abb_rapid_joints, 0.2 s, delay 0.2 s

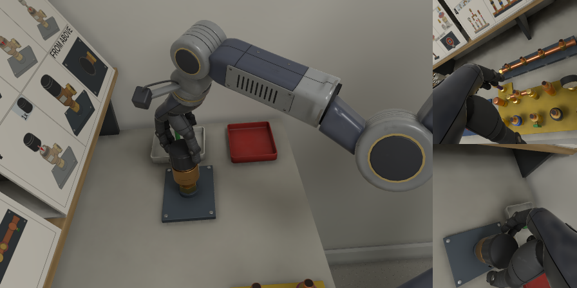R joints 15 41 36 68 -30 -79 17, 484 -525 126, -9 22 -97, 39 -89 -23, 67, tips 15 6 125, 24 88 125, 7 88 125, -10 41 66, -21 39 60. L joints -71 35 31 104 -40 -98 21, 425 -52 263, 0 0 -100, -100 0 0, 96, tips 15 12 123, 21 -106 124, 4 -106 125, -13 -107 122, -28 -104 102. Torso joints 672. Base. Camera 582 4 591, -23 -73 -65, -94 35 -6
T_ROB_R: MoveAbsJ [15.4,40.8,36.2,68.0,-30.0,-79.2,17.2], vmax, fine, tool0;
T_ROB_R: g_MoveTo 66.8;
T_ROB_R: Set_thumb [15.5,5.9,124.7];
T_ROB_R: Set_index [23.6,87.6,125.3];
T_ROB_R: Set_middle [6.7,87.8,125.3];
T_ROB_R: Set_ring [-9.9,40.5,66.3];
T_ROB_R: Set_little [-21.4,38.7,59.6];
T_ROB_L: MoveAbsJ [-70.9,34.6,30.8,103.9,-40.2,-98.3,21.1], vmax, fine, tool0;
T_ROB_L: g_MoveTo 96.0;
T_ROB_L: Set_thumb [15.0,12.0,123.1];
T_ROB_L: Set_index [21.1,-105.7,124.2];
T_ROB_L: Set_middle [4.0,-106.2,125.3];
T_ROB_L: Set_ring [-12.5,-106.9,121.5];
T_ROB_L: Set_little [-28.2,-104.4,102.2];
Set_torso [672.5];
Set_base [0.0,0.0,0.0];

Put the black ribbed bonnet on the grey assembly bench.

T_ROB_R: MoveAbsJ [12.7,49.6,38.8,53.9,-53.3,-89.6,76.2], vmax, fine, tool0;
T_ROB_R: Set_thumb [15.4,6.0,124.8];
T_ROB_R: Set_index [23.6,87.4,125.3];
T_ROB_R: Set_middle [6.7,87.5,125.2];
T_ROB_R: Set_ring [-9.9,40.8,65.8];
T_ROB_R: Set_little [-21.2,38.6,59.7];
